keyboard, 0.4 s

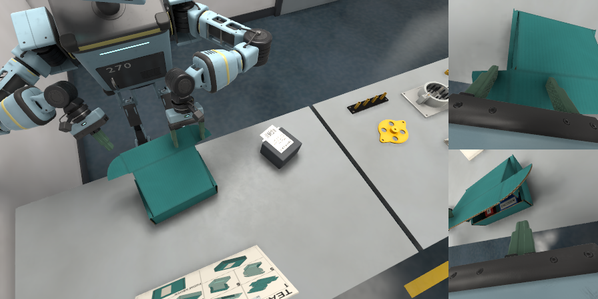R -388 721 427, 48 77 -42, -86 32 -39, 0. L -118 722 456, 5 93 -37, -91 -11 -40, 85. Base. Camera 906, 0 87 50, 100 0 0

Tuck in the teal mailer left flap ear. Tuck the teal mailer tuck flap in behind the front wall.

R> a6 f13 s8 i5 q1 l1 L> a8 f50 w19 k4 l2
